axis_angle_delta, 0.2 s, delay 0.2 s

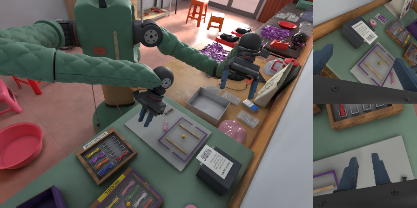R 609 161 80, 25 -35 -90, -81 -58 0, 26. L 616 520 234, 75 -40 -53, -32 -92 24, 110. Camera 1037 120 655, -67 14 -73, 15 99 6

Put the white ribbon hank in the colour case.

right position: -8.8 7.4 -0.6; rotation: 0.66 0.67 -0.34 2.7
left position: 0.0 0.0 0.0; rotation: -0.69 0.16 -0.71 0.1
